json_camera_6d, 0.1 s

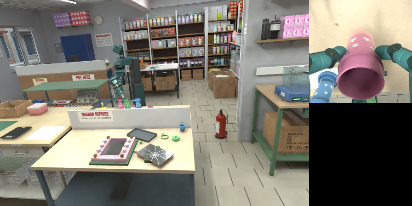R -352 -13 2019, 9 93 34, -73 -17 67, 45, tips 0 -31 152, 27 16 152, -26 15 151. Base. Camera 827, -9 -93 -35
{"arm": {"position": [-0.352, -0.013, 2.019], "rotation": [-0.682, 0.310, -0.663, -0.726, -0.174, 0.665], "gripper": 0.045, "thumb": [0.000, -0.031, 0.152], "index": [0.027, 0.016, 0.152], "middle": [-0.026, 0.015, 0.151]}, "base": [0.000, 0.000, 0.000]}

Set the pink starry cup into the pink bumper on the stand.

{"arm": {"position": [-0.294, -0.027, 2.031], "rotation": [-0.530, 0.338, -0.777, -0.843, -0.112, 0.526], "gripper": 0.030, "thumb": [0.000, -0.009, 0.143], "index": [0.001, 0.000, 0.138], "middle": [-0.002, 0.001, 0.139]}, "base": [0.000, 0.000, 0.000]}
